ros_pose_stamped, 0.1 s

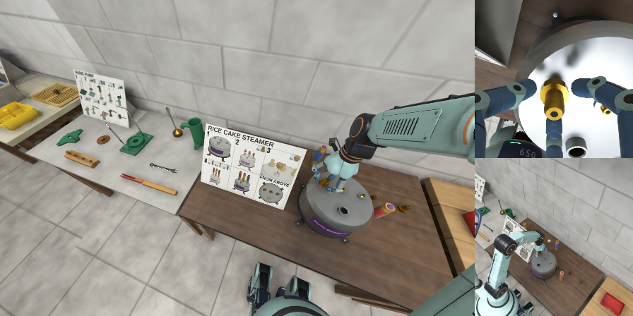R 414 20 203, -1 0 -100, -17 -99 0, 40, tips 0 -28 146, 24 14 146, -24 14 146. Base. Camera 44 235 723, 56 20 -81, 34 -94 0
pose: {position: {x: 0.4142, y: 0.0203, z: 0.2031}, orientation: {x: -0.997, y: 0.083, z: 0.006, w: 0.000}}
gripper: {position: 0.0403}
thumb: {thumb_x: 0.0000, thumb_y: -0.0282, thumb_z: 0.1463}
index: {index_x: 0.0245, index_y: 0.0142, index_z: 0.1463}
middle: {middle_x: -0.0242, middle_y: 0.0142, middle_z: 0.1463}
base: {forward: 0.0000, left: 0.0000, turn_left: 0.000}

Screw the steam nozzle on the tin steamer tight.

pose: {position: {x: 0.4140, y: 0.0212, z: 0.2031}, orientation: {x: -0.988, y: -0.152, z: 0.002, w: 0.000}}
gripper: {position: 0.0405}
thumb: {thumb_x: 0.0000, thumb_y: -0.0283, thumb_z: 0.1463}
index: {index_x: 0.0246, index_y: 0.0142, index_z: 0.1463}
middle: {middle_x: -0.0243, middle_y: 0.0143, middle_z: 0.1462}
base: {forward: -0.0001, left: 0.0001, turn_left: 0.000}
